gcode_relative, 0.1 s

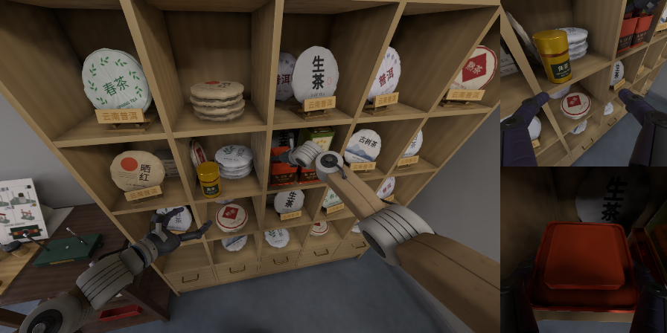R 710 -141 1207, 79 15 -60, 18 -98 0, 114, tips 0 -65 146, 0 65 147. L 418 180 1184, 84 -41 -34, -44 -90 0, 96, tips 0 56 146, 0 -56 147. Base. Head 0 38. Camera 102 1 1634, 79 0 -62, 0 -100 0

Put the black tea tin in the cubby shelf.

T1 G91 G1 X0.5 Y-0.6 Z-1.6 A0.0 B0.0 C0.0 S98.9
T2 G91 G1 X0.0 Y0.0 Z0.0 A0.0 B0.0 C0.0 S96.4
